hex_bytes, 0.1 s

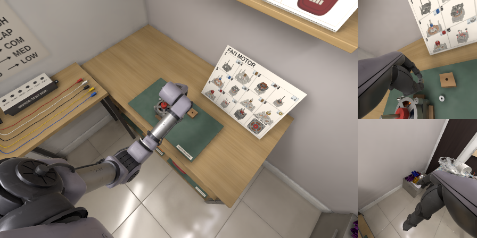R 430 587 -134, 12 94 32, 94 0 -35, 96, tips 15 -12 123, 26 105 124, 5 106 125, -16 106 122, -40 102 103. L 17 715 470, 0 100 1, -32 1 -95, 3, tips 14 -33 124, 21 -58 126, 5 -44 67, -12 -41 59, -27 -39 54. Base. Head 43 63. Camera 833, 0 89 45, 100 0 0

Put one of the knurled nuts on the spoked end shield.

8008008008008008000008008008008008008008008008008008008008008008007958777717EE8157CFFFF800800800800800800800800800800800800800800800800800800800800
